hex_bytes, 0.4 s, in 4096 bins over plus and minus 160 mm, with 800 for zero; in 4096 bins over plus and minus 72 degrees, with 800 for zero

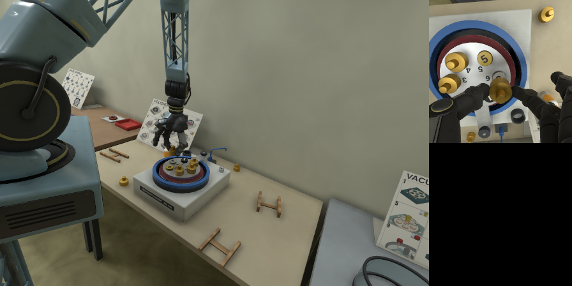R -129 436 850, -1 100 3, -75 -3 66, 33, tips 0 -29 175, 30 94 176, 0 27 177, -30 94 176. Base. Camera 630, 5 41 91, 99 -13 0

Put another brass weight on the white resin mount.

8057F28497F980E800E1F800800800800800800800800800800800800800800800
